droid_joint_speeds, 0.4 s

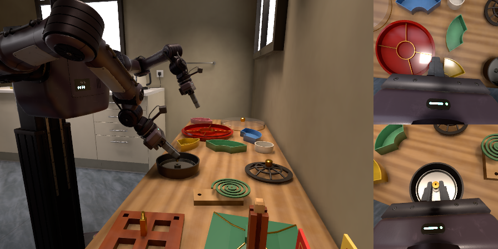R joints 101 13 -121 121 -43 -47 -24, 433 60 67, 61 35 -71, 50 -87 -1, 17. L joints 109 101 -93 130 -83 -10 -53, 409 415 186, 45 7 -89, 17 -99 1, 0. Torso joints 663. Base. Camera 723 -651 363, -32 92 -24, 94 33 0

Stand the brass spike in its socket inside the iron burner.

[-0.01, 0.01, -0.03, 0.00, 0.07, -0.03, -0.05, 1.00, 0.00, 0.00, 0.00, 0.00, 0.00, 0.00, 0.00, 1.00, 0.000, 0.000, 0.000, 0.000]
